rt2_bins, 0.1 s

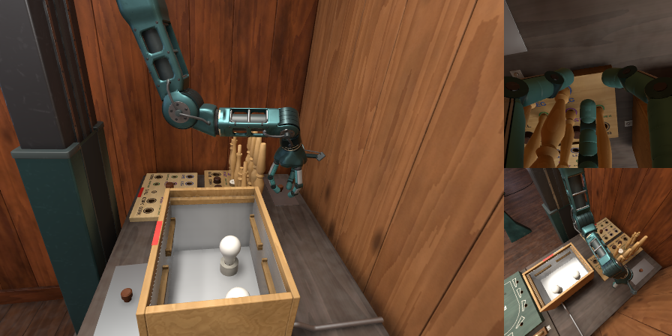R 481 -16 144, 1 0 -100, -64 -77 0, 34, tips 0 -25 153, 22 13 152, -22 12 153. Base. Camera 218 -695 557, 19 88 -44, 98 -17 8

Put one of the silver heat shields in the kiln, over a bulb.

0 128 128 128 128 128 128 197 128 128 128 128 128 128 128 128 128 136 128 128
